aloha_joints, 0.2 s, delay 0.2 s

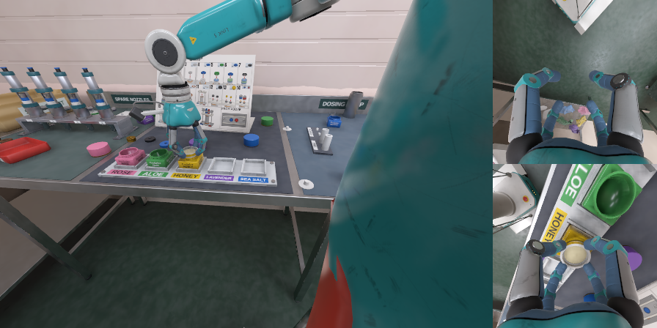R joints 72 60 -86 95 -94 69 -56, 475 -294 59, 1 0 -100, 29 -96 0, 40, tips 0 -26 122, 27 0 123, 0 28 123, -27 0 123. L joints 73 64 -76 132 -97 82 -97, 334 217 136, 1 0 -100, -100 1 -1, 59, tips 0 36 123, 36 0 123, 0 -36 123, -36 0 123. Torso joints 487. Base. Head -54 34. Camera 128 -72 277, 48 -67 -57, -81 -58 0
[1.274, 1.118, -1.328, 2.303, -1.694, 1.423, -1.694, 0.47, 0.000, 0.036, 0.123, 0.036, 0.000, 0.123, 0.000, -0.036, 0.123, -0.036, 0.000, 0.123, 1.256, 1.048, -1.500, 1.661, -1.637, 1.198, -0.982, 0.32, 0.000, -0.026, 0.122, 0.027, 0.000, 0.123, 0.000, 0.028, 0.123, -0.027, 0.000, 0.123, 0.487, 0.000, 0.000, 0.000, -0.950, 0.602]

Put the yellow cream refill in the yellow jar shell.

[1.274, 1.118, -1.328, 2.303, -1.694, 1.423, -1.694, 0.47, 0.000, 0.037, 0.123, 0.036, 0.000, 0.123, 0.000, -0.037, 0.123, -0.036, 0.000, 0.123, 1.257, 1.049, -1.500, 1.664, -1.636, 1.200, -0.989, 0.21, 0.000, -0.025, 0.122, 0.026, 0.000, 0.123, 0.000, 0.027, 0.123, -0.026, 0.000, 0.123, 0.487, 0.000, 0.000, -0.001, -0.950, 0.602]
